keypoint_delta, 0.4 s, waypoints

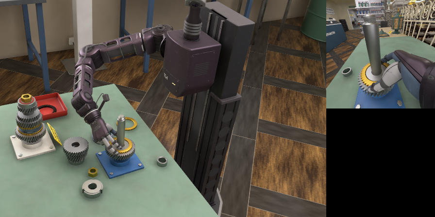R -78 900 1033, 70 71 2, 10 -8 -99, 70, tips 14 -4 105, 19 68 107, 5 90 105, -9 36 47, -18 35 43. Base. Camera 992, 6 58 81, 100 -10 0

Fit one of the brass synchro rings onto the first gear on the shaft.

R500501501501500504502498494t500496500i500505501m500499500r500500500l500500500 B500500500
